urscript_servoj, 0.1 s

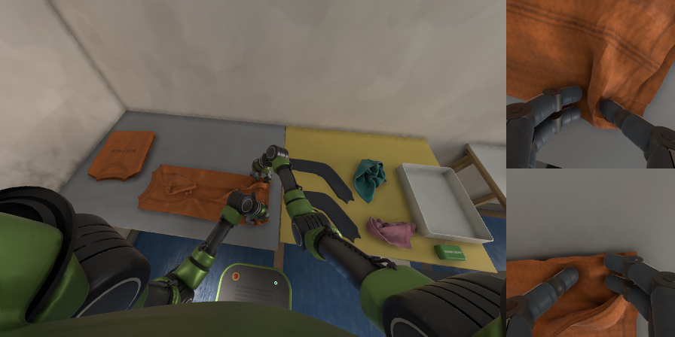R joints -21 27 62 36 -76 107, 596 36 20, 0 -4 -100, -1 -100 4, 26, tips 0 -21 145, 12 22 147, -12 21 147. L joints -25 -12 111 28 -75 129, 372 35 19, -1 5 -100, 27 -96 -5, 18, tips 0 18 144, 12 -17 146, -12 -17 146. Torso joints 660. Base. Head 8 56. Camera 103 10 854, 55 8 -83, 14 -99 0
servoj([-0.3635, 0.4769, 1.0891, 0.6256, -1.3349, 1.8657]) # right
rq_move(203) # right
set_thumb([0.000, -0.021, 0.145]) # right
set_index([0.012, 0.022, 0.147]) # right
set_middle([-0.012, 0.021, 0.147]) # right
servoj([-0.4385, -0.2120, 1.9449, 0.4950, -1.3017, 2.2500]) # left
rq_move(219) # left
set_thumb([0.000, 0.018, 0.144]) # left
set_index([0.012, -0.017, 0.146]) # left
set_middle([-0.012, -0.017, 0.146]) # left
set_torso([0.660])
set_base([0.000, 0.000, 0.0000])
set_head([0.1405, 0.9779])

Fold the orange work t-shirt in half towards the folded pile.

servoj([-0.3697, 0.4820, 1.0774, 0.6163, -1.3294, 1.8696]) # right
rq_move(234) # right
set_thumb([0.000, -0.011, 0.142]) # right
set_index([0.012, 0.012, 0.144]) # right
set_middle([-0.012, 0.013, 0.144]) # right
servoj([-0.4347, -0.2137, 1.9457, 0.4960, -1.3040, 2.2466]) # left
rq_move(207) # left
set_thumb([0.000, 0.021, 0.146]) # left
set_index([0.012, -0.021, 0.147]) # left
set_middle([-0.012, -0.021, 0.147]) # left
set_base([0.000, 0.000, 0.0001])
